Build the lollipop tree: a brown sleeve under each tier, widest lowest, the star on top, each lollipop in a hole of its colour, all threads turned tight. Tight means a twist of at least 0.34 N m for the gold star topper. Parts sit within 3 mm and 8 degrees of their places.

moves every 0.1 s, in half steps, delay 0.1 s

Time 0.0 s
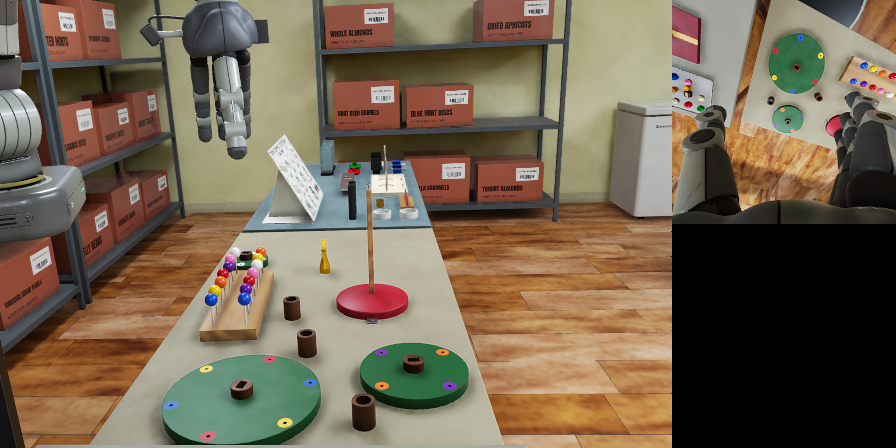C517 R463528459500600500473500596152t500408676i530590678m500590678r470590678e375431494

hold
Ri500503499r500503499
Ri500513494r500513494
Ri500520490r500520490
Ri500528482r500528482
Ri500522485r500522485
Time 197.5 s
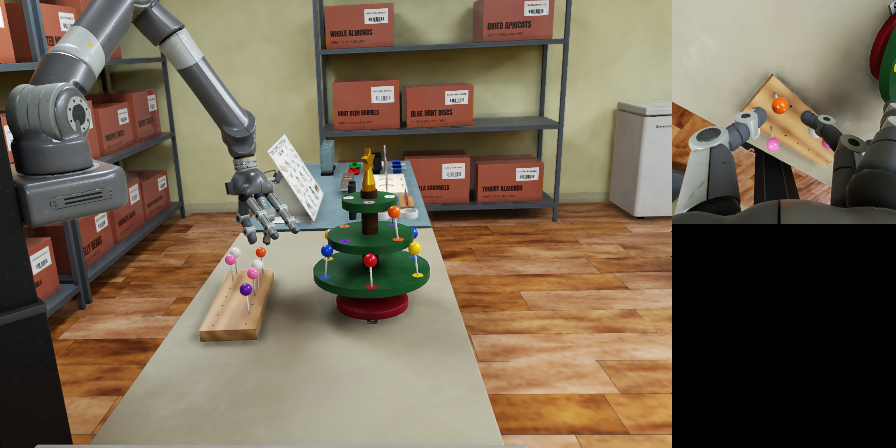C517 R447614612512598485564481425046t500464676i530625657m500534678r470625657e383466609

R502534499
R500538500t500506500m500495500
R500530500t500506500m500495500
R500518500t500506500m500495500
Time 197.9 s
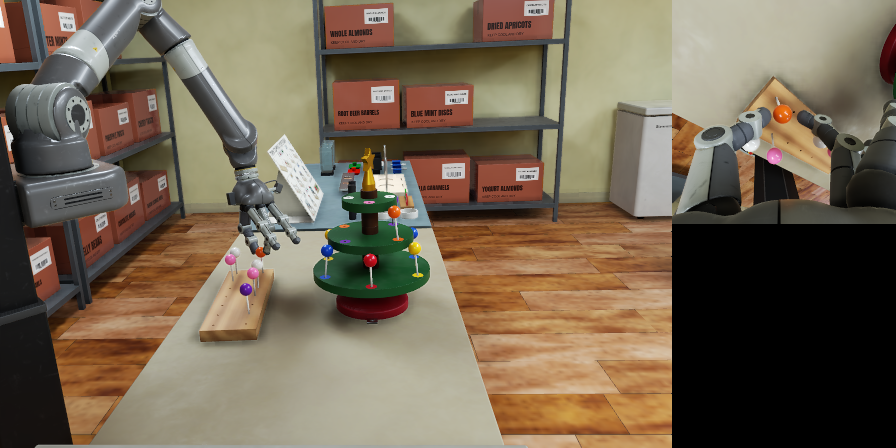C517 R447622612512598485564481425033t500471676i530625657m500528678r470625657e386470612

R500508500t500506500m500495500
Rt500506500m500495500
Rt500501500m500499500
R499498498t500503499i500497503m500494498r500497502
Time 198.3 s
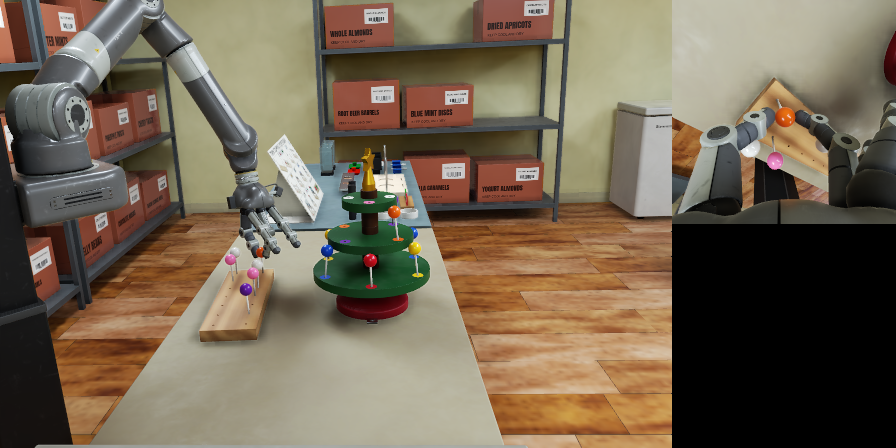C517 R447623612512598485564481425025t500476676i530625657m500524679r470625657e387472612

R499478498t500504498i500493506m500492497r500493506
R503456498t500506498i500493506m500490497r500493506
R514444492500490500500i500492506m500491498r500492506
R529440485500478500500i500492506r500492506
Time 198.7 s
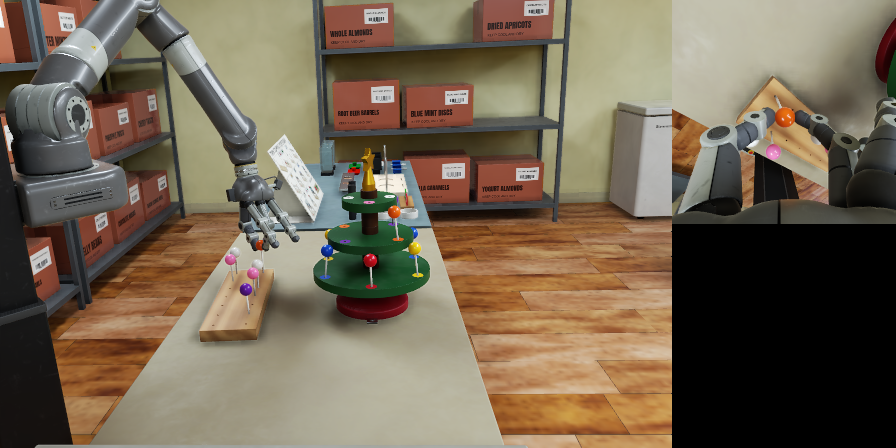C517 R447617612513598486565481426024t500477676i530619662m500523678r470619662e385468610

R547436479498458501500i500492506m500492498r500492506
R562430472498440501500i500492505r500492505
R570430466497434500500i500492505r500492505
R571432465497432500500i500492505
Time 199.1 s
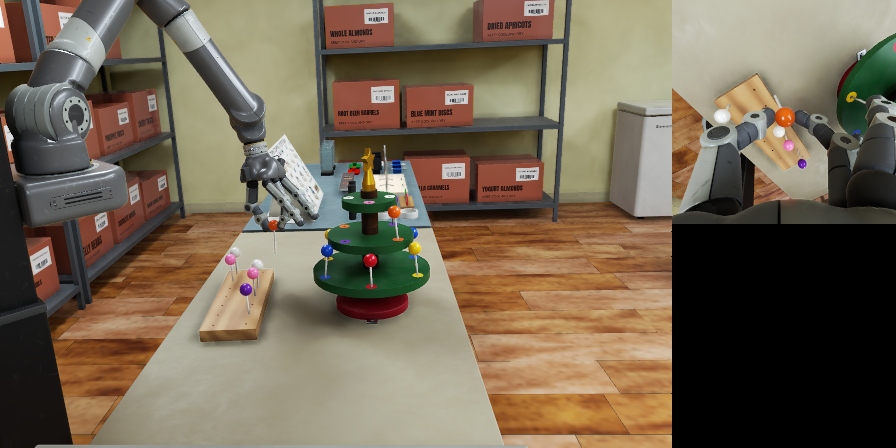C517 R459602607517598491587480455023t500477676i530609669m500523678r470609669e389457599

R571434465497432500500i500492504r500494503
R574434465497434500500
R573438464499436498500r500495502
R573440464499436498500
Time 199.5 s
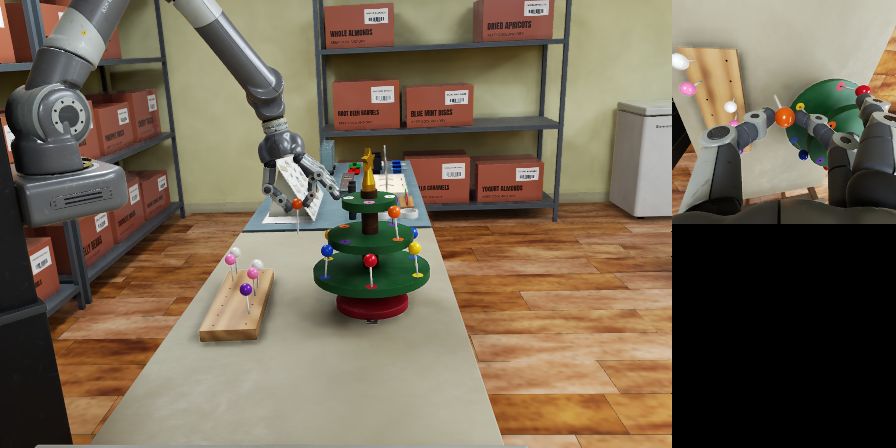C517 R475587599521598499598479505023t500477676i530600673m500523678r470602673e398447580

R573444464499436498500
R571448465500438500500
R570452463500440500500
R566458461499444498500
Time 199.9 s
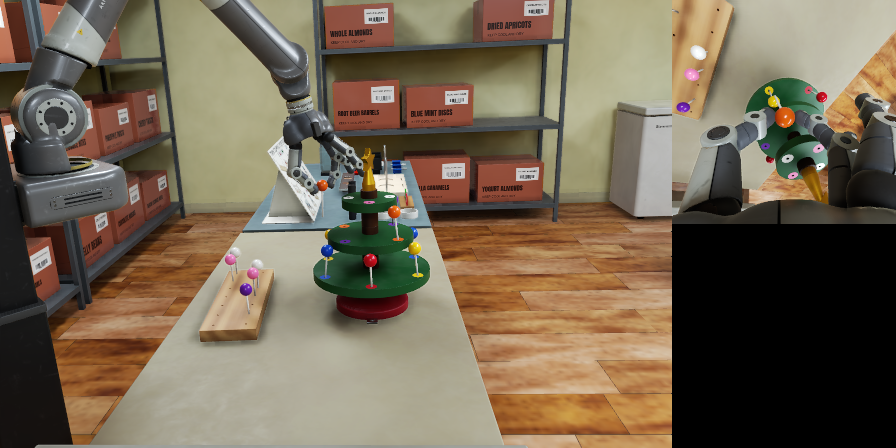C517 R491575591520598508584479550023t500477676i530600673m500523678r470600674e406443563

R553472467499460498500
R536488477500480500500
R519496488
hold
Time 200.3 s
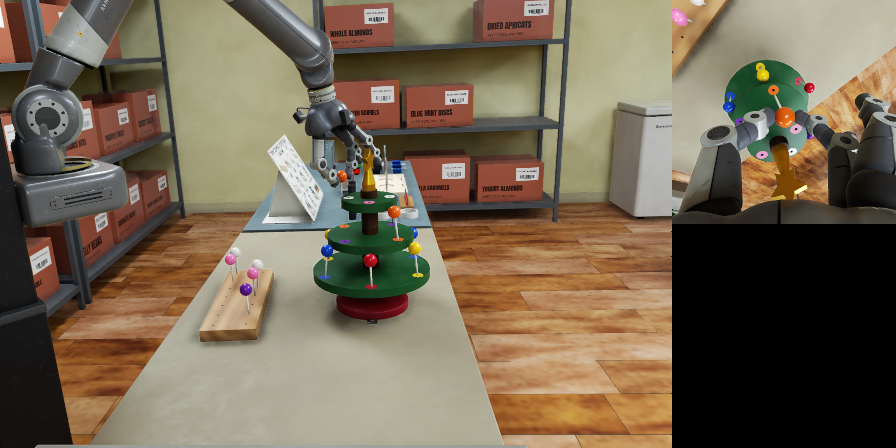C517 R502570585518598512568479570023t500477676i530600673m500523678r470600674e413444554

hold
hold
hold
hold
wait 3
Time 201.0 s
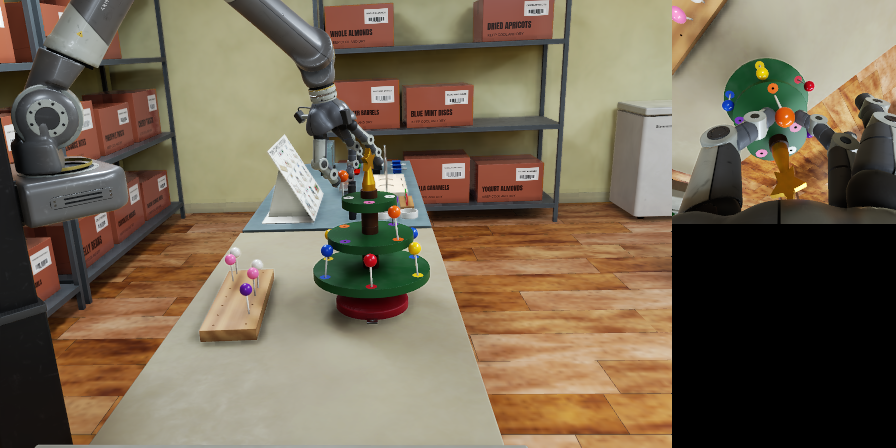C517 R502570585518598512569479570023t500477676i530600673m500523678r470600674e413444554

R499514498502500499500
R499528498503498498500
R500538497504500499500
R500538497504500499500
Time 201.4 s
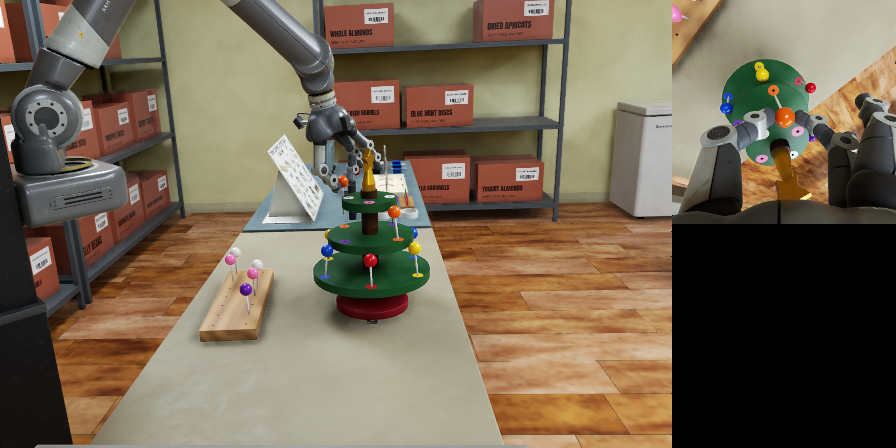C517 R502574585519597514568477570023t500477676i530600673m500523678r470600674e414445554

R499532498503500498500
R498524501
R498518501
R502516499
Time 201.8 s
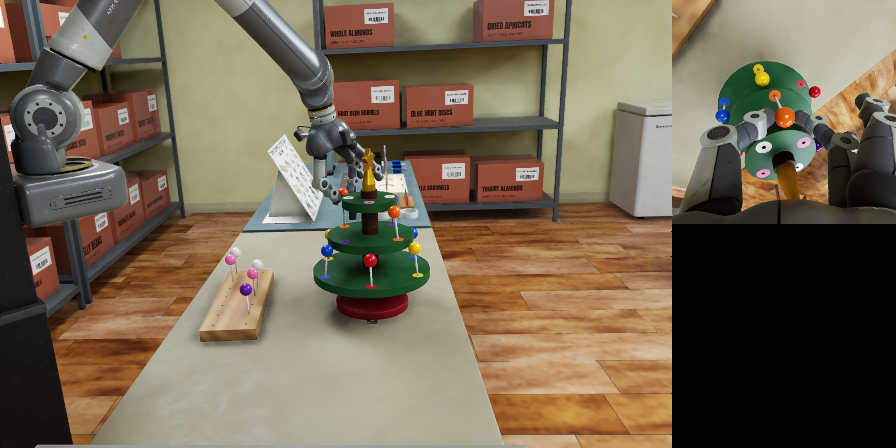C517 R502581584519597516568475569023t500477676i530600673m500523678r470600674e418447553

R502516499
R500514500
R500508500
hold
